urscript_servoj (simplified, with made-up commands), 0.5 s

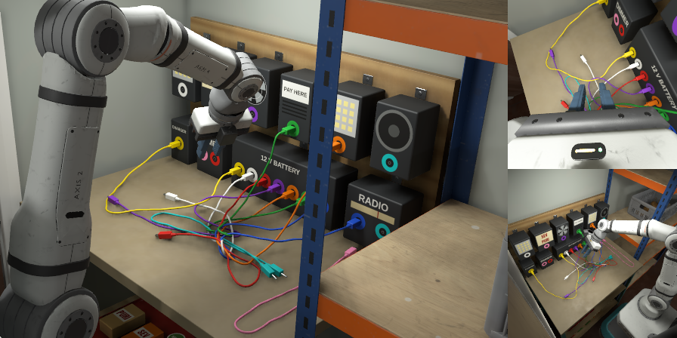R joints -10 9 107 37 54 -83, 534 196 166, 15 52 -84, 96 -28 0, 25. Torso joints 341. Camera -288 -744 667, 65 64 -40, 71 -70 4
servoj([-0.1777, 0.1501, 1.8721, 0.6452, 0.9452, -1.4466])
rq_move(196)
set_torso([0.341])

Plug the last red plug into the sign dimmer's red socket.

servoj([-0.1910, 0.1803, 1.9229, 0.5724, 1.2113, -2.0066])
